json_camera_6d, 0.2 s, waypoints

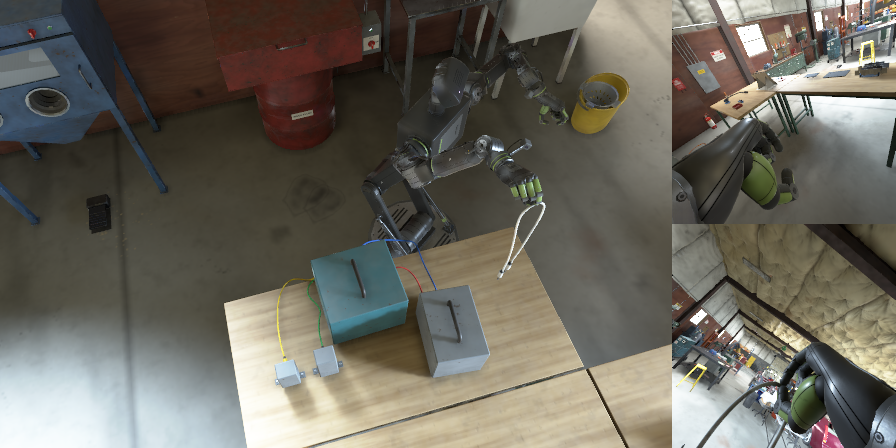R 535 -45 1415, 35 94 0, 13 -4 -99, 0, tips 17 35 107, 19 50 108, 6 45 62, -10 43 56, -22 41 51. L 883 -402 2152, 16 80 57, -89 -12 43, 15, tips 17 -26 107, 17 -68 108, 6 -43 75, -10 -40 67, -21 -39 59. Base. Camera 2040, -6 -50 -86
{"right": {"position": [0.535, -0.045, 1.415], "rotation": [0.928, -0.347, 0.137, 0.130, -0.044, -0.991], "gripper": 0.000, "thumb": [0.017, 0.035, 0.107], "index": [0.019, 0.050, 0.108], "middle": [0.006, 0.045, 0.062], "ring": [-0.010, 0.043, 0.056], "little": [-0.022, 0.041, 0.051]}, "left": {"position": [0.883, -0.402, 2.152], "rotation": [-0.415, 0.582, -0.699, -0.895, -0.122, 0.430], "gripper": 0.015, "thumb": [0.017, -0.026, 0.107], "index": [0.017, -0.068, 0.108], "middle": [0.006, -0.043, 0.075], "ring": [-0.010, -0.040, 0.067], "little": [-0.021, -0.039, 0.059]}, "base": [0.000, 0.000, 0.000]}

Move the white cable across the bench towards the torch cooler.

{"right": {"position": [0.535, -0.047, 1.415], "rotation": [0.928, -0.348, 0.136, 0.129, -0.044, -0.991], "gripper": 0.000, "thumb": [0.018, 0.044, 0.102], "index": [0.021, 0.043, 0.103], "middle": [0.006, 0.045, 0.062], "ring": [-0.010, 0.043, 0.056], "little": [-0.022, 0.041, 0.051]}, "left": {"position": [0.884, -0.403, 2.152], "rotation": [-0.415, 0.582, -0.699, -0.895, -0.121, 0.430], "gripper": 0.015, "thumb": [0.017, -0.026, 0.107], "index": [0.017, -0.068, 0.108], "middle": [0.006, -0.043, 0.075], "ring": [-0.010, -0.040, 0.066], "little": [-0.021, -0.039, 0.059]}, "base": [0.028, 0.041, -0.014]}
